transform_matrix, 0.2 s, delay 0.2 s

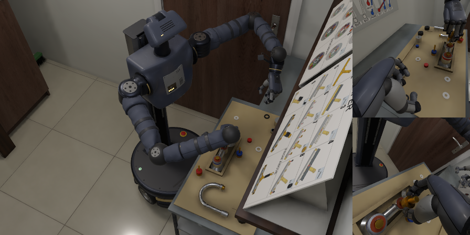R 489 -45 115, 1 0 -100, -71 71 0, 24, tips 15 27 124, 23 67 125, 6 66 125, -10 43 55, -22 42 51. L 456 252 140, -23 -44 -87, -88 47 0, 25, tips 16 -19 106, 16 -75 108, 6 -43 74, -10 -40 66, -21 -39 59. Base. Camera 1143 -833 1556, -49 40 -77, 69 73 -7
right matrix: -0.707 -0.707 0.009 0.489 -0.707 0.707 0.003 -0.045 -0.008 -0.004 -1.000 0.115; gripper: 0.024; thumb: 0.015 0.027 0.124; index: 0.023 0.067 0.125; middle: 0.006 0.066 0.125; ring: -0.010 0.043 0.055; little: -0.022 0.042 0.051
left matrix: -0.409 -0.882 -0.234 0.456 -0.764 0.471 -0.441 0.252 0.499 -0.002 -0.867 0.140; gripper: 0.025; thumb: 0.016 -0.019 0.106; index: 0.016 -0.075 0.108; middle: 0.006 -0.043 0.074; ring: -0.010 -0.040 0.066; little: -0.021 -0.039 0.059
base: 0.000 0.000 0.000

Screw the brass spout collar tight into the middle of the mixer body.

right matrix: -0.638 -0.770 0.006 0.483 -0.770 0.638 -0.001 -0.042 -0.003 -0.005 -1.000 0.108; gripper: 0.009; thumb: 0.016 0.044 0.119; index: 0.023 0.057 0.122; middle: 0.006 0.056 0.122; ring: -0.010 0.044 0.055; little: -0.021 0.041 0.051
left matrix: -0.409 -0.882 -0.233 0.456 -0.764 0.471 -0.441 0.252 0.499 -0.002 -0.867 0.140
